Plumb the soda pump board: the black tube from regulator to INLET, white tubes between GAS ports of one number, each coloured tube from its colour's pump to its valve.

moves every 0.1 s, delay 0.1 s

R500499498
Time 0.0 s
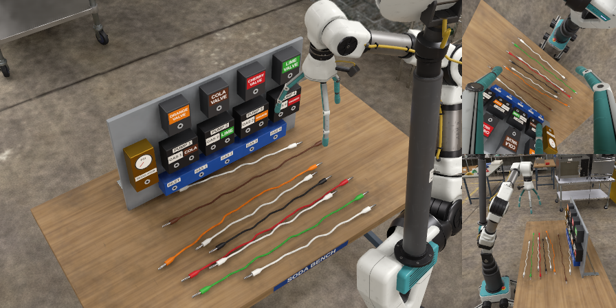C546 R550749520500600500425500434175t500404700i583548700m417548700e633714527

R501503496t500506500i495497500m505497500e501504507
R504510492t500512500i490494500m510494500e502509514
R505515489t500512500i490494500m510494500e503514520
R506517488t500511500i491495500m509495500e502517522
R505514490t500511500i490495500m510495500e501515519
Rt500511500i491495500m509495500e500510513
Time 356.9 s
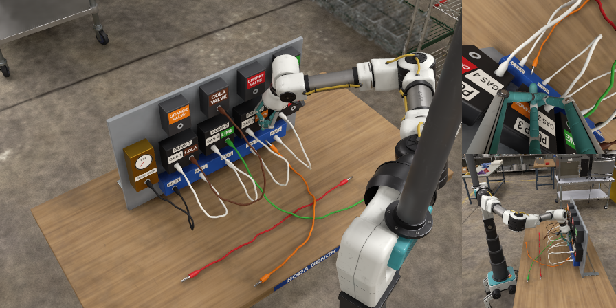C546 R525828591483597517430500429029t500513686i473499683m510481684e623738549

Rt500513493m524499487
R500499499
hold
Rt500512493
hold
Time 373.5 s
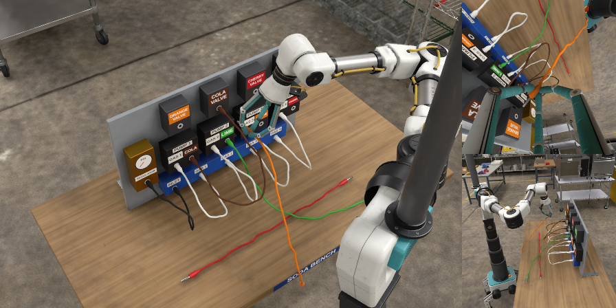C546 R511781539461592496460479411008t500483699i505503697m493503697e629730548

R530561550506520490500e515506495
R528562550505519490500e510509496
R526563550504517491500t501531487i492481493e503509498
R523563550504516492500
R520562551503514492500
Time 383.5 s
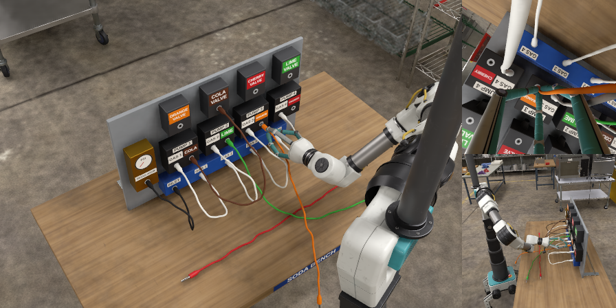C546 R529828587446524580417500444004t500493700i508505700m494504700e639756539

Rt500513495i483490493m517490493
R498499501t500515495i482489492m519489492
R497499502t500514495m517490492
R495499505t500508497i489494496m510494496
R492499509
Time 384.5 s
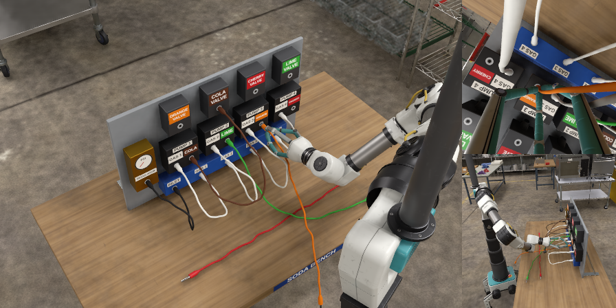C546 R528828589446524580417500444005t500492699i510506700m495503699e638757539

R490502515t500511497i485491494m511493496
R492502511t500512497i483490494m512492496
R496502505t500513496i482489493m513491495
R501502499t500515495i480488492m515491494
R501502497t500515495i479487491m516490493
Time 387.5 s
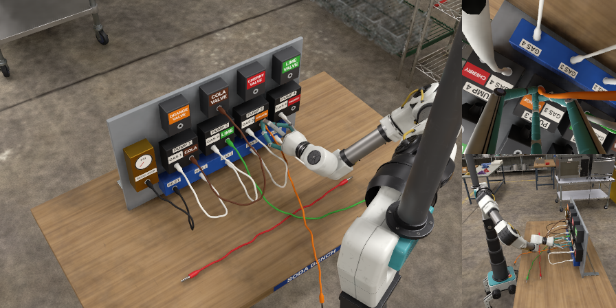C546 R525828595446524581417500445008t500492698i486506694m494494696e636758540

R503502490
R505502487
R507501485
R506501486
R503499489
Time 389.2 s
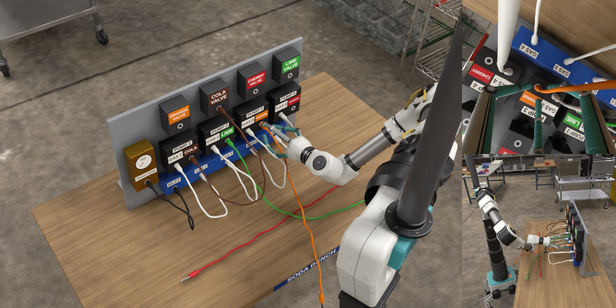C546 R528828588446524580417500444039t500475699i521515699m477513699e639757539

R523480466491506491500
R517481472485510486500
R510482479482512481500e501482505
R507484482480512478500e493486507
R505485484480511477500e488488509
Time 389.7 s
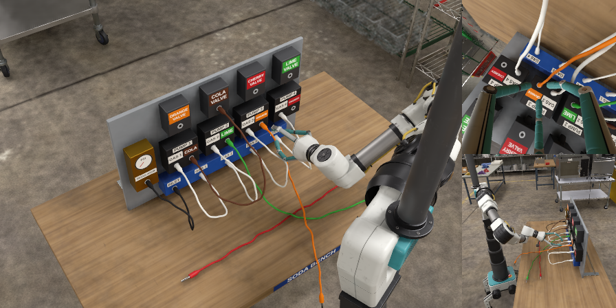C546 R536822578459544580412504453040t500474699i523513699m477513699e643751539

R505486485480510476500e482494509
R504486486479509475500e477496510
R504485488479508475500e473496511
R504483488478507474500
R504480488477505475500
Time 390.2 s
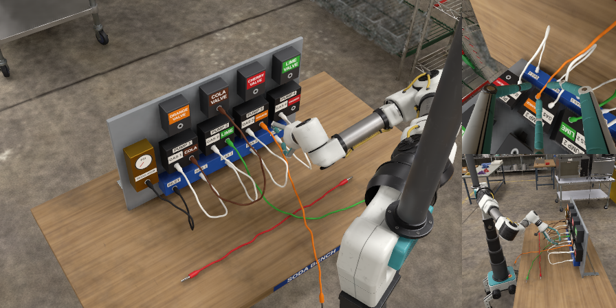C546 R540819572488573567410521461040t500474699i523513699m477513699e636748543

R505475488474502478500
R507470488471499483500
R510463488469496494500
R513458488469494504500
R514455488474494512500
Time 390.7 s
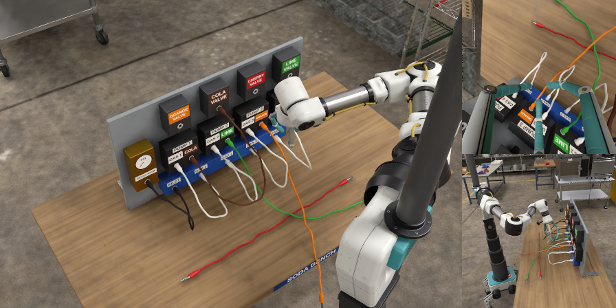C546 R543810567507593536416525452040t500474699i523513699m477513699e628743547

R513456488480495515500
R509462489487496512500
R506469491
R502480494
hold
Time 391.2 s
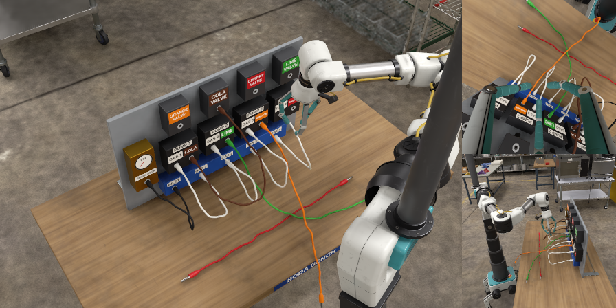C546 R546795562490598515417500444040t500474699i523513699m477513699e644731542

hold
hold
hold
B500499499
B498491490
B495478474
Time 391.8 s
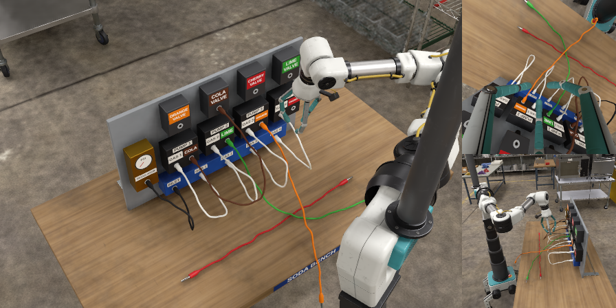C546 R546794562490598514417500444040t500474699i523513699m477513699e644731542

B492464458
B490456449
B490456450
B492466459
R498498497 B496481475
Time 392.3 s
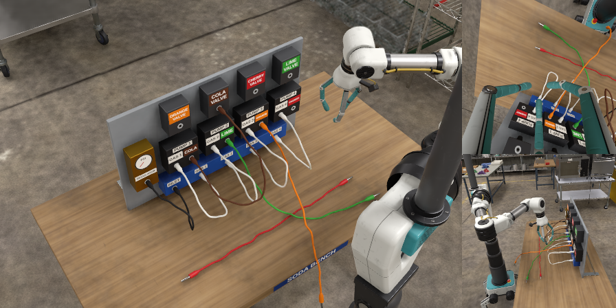C546 R583794575492598516410500457040t500474699i523513699m477513699e678730541

hold
hold
hold
hold
hold
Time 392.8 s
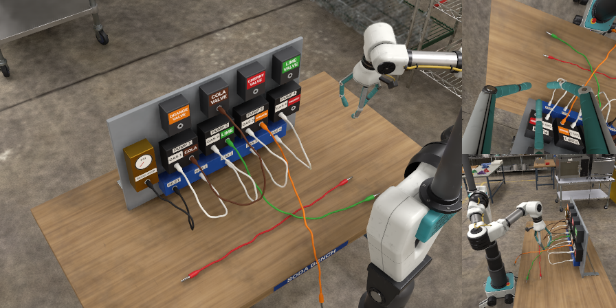C546 R592794577493598516408500461040t500474699i523513699m477513699e684731541

hold
hold
hold
hold
hold
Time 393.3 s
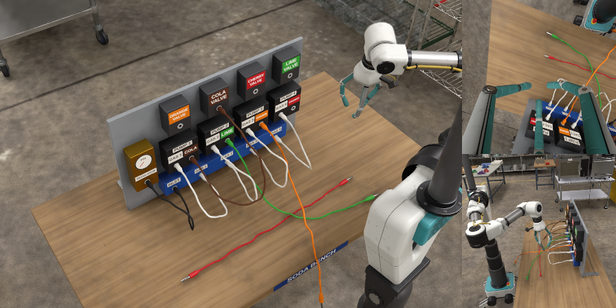C546 R594794578493599516408500461040t500474699i523513699m477513699e686731540

hold
R493503493 B500500500
R486508489500499500500
R478515482500493500500
R472520476499486500500
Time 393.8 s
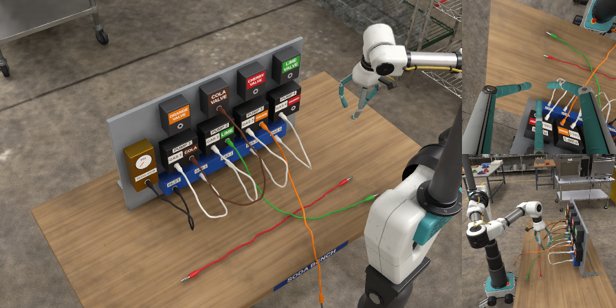C546 R592795577493598516408500461040t500474699i523513699m477513699e685731541

R469522472499477499500
R470523471499469499500
R473522472499464498500
R475521474498462498500
R477519474498461498500
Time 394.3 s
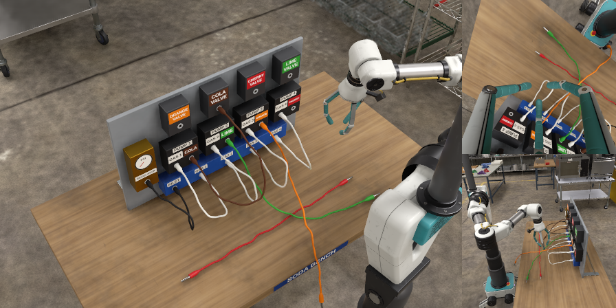C546 R581804568490599512424500435040t500474699i523513699m477513699e678737545

R480519475498460498500
R482518476499460499500
R483517476499460499500
R484516477500460498500
R485516476500460498500e485509505
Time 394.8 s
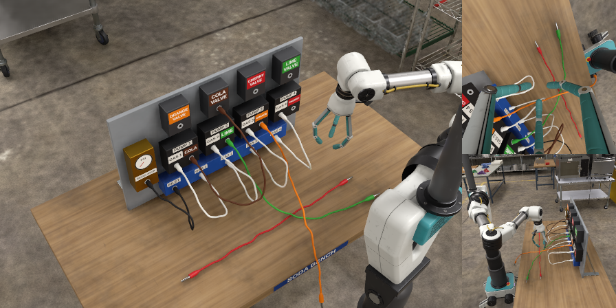C546 R572812558488599504468500405040t500474699i523513699m477513699e672742548

R486516476500460498500e485507505
R486515476500461498500
R487515476501461498500
R488515476501461498500
R489515476501460498500
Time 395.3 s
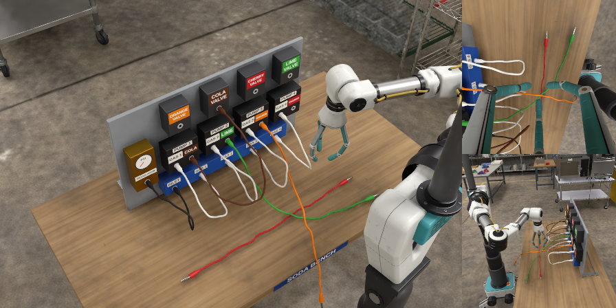C546 R566818549491600498522500402040t500474699i523513699m477513699e664746551

R489515475501460498500
R489516475501460498500
R490516474502460498500
R490517473502460499500
R490517472502460499500
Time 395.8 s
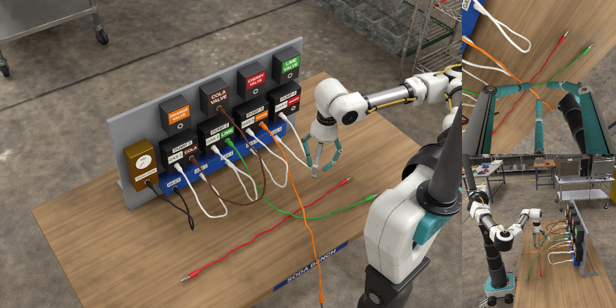C546 R562825540496600496569500428040t500474699i523513699m477513699e656751553

R491518472502461499500
R491519471502461499500
R491521470502461499500e481511501
R491522469502460500500
R491524468502461500500
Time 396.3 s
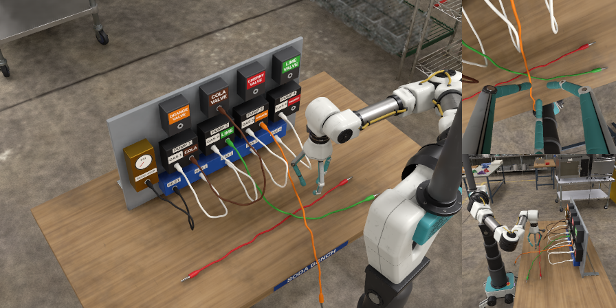C546 R559833530499600497596500473040t500474699i523513699m477513699e647757553

R492526467502463500500
R493529468502468500500
R494530471502474500500
R495528478501483501500
R497524485
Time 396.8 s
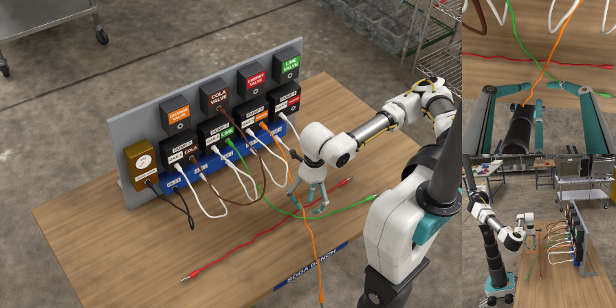C546 R555843518501600500598499521040t500474699i523513699m477513699e639763553

R498516491
R500508495500499500500
R500503497
hold
hold
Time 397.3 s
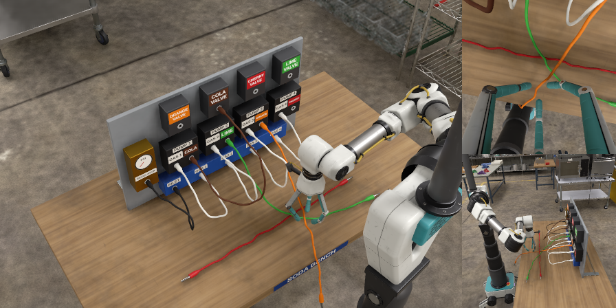C546 R554850515500600500596500529040t500474699i523513699m477513699e637767551

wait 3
R500499499
hold
hold
R502506500500508500500
R504513500500514500500
R504516500500514500500
R503515500
